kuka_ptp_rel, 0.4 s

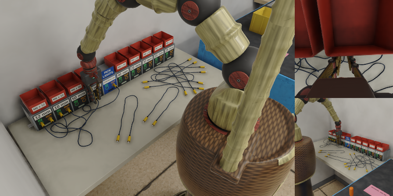R joints -1 47 32 66 0 34 15, 707 10 53, 1 0 -100, -23 -97 0, 21. Torso joints 422. Base. Camera -44 602 883, 43 -60 -68, -82 -57 -2

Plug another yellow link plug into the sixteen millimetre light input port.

PTP_REL {A1 -0.18, A2 0.63, A3 -0.56, A4 -1.21, A5 0.44, A6 -0.33, A7 -0.16}
